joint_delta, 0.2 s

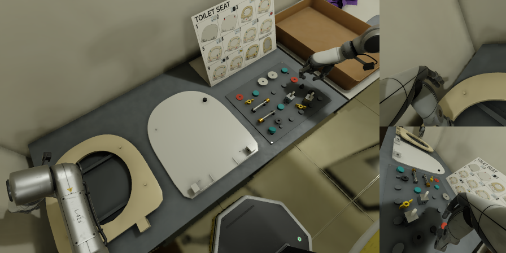R joints 1 75 -27 105 90 -35 -36, 482 -481 58, 2 2 -100, 71 70 2, 15, tips 16 29 122, 18 73 123, 7 47 80, -11 44 71. L joints 22 36 -8 73 2 -80 73, 636 595 68, 0 0 -100, -38 -92 0, 87, tips 10 1 134, 26 -103 135, 7 -103 135, -11 -43 72. Torso joints 844. Base. Camera 295 226 711, 40 -22 -89, -56 -83 -4

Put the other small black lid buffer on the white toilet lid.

R505485493485496500490499t500501500m500500500r500500500 L500500500500500500500499t500499500i500500500m500499500r500500500 B500500500
